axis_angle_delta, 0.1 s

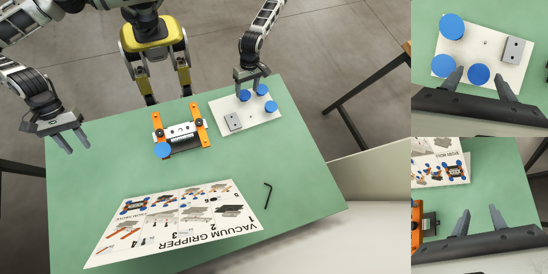R 491 -318 187, 58 2 -82, 4 -100 0, 43. L 398 317 81, 34 3 -94, 9 -100 0, 71. Base. Camera 758 -6 762, -30 13 -94, 30 95 4

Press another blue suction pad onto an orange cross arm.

right position: 0.0 0.0 0.0
left position: 0.0 0.0 -2.1; rotation: 0.98 -0.17 -0.07 0.4
base: 0.0 0.0 0.0
